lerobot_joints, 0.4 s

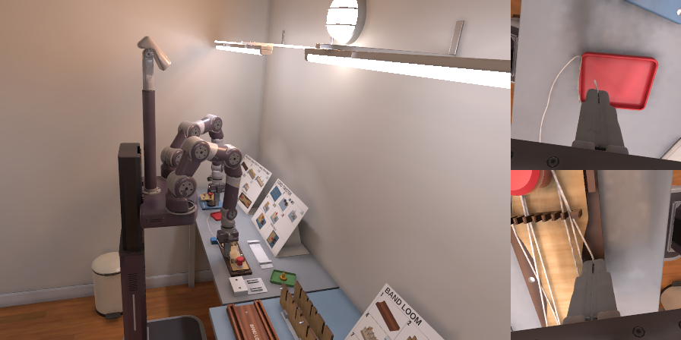R joints -15 24 70 92 0 -5 -80, 286 -129 38, 1 0 -100, -100 -9 -1, 0. L joints 33 39 31 106 28 9 -141, 324 337 90, -1 -10 -99, 98 17 -3, 0. Torso joints 829. Base. Camera -86 -1591 992, 30 90 -32, 95 -29 7
{"right_j1.pos": -14.8, "right_j2.pos": 23.6, "right_j3.pos": 69.8, "right_j4.pos": 91.6, "right_j5.pos": -0.3, "right_j6.pos": -5.4, "right_j7.pos": -80.2, "right_grip.pos": 0, "left_j1.pos": 32.5, "left_j2.pos": 38.6, "left_j3.pos": 30.7, "left_j4.pos": 106.2, "left_j5.pos": 28.4, "left_j6.pos": 9.4, "left_j7.pos": -140.8, "left_grip.pos": 0, "t1.pos": 829.4, "forward.pos": 0.0, "left.pos": 0.0, "turn_left.pos": 0.0}

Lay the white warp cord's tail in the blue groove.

{"right_j1.pos": -14.8, "right_j2.pos": 23.6, "right_j3.pos": 69.8, "right_j4.pos": 91.6, "right_j5.pos": -0.4, "right_j6.pos": -5.4, "right_j7.pos": -80.0, "right_grip.pos": 0, "left_j1.pos": 22.5, "left_j2.pos": 49.1, "left_j3.pos": 26.5, "left_j4.pos": 102.9, "left_j5.pos": 27.1, "left_j6.pos": 2.2, "left_j7.pos": -133.8, "left_grip.pos": 0, "t1.pos": 829.5, "forward.pos": 0.1, "left.pos": 0.0, "turn_left.pos": 0.0}
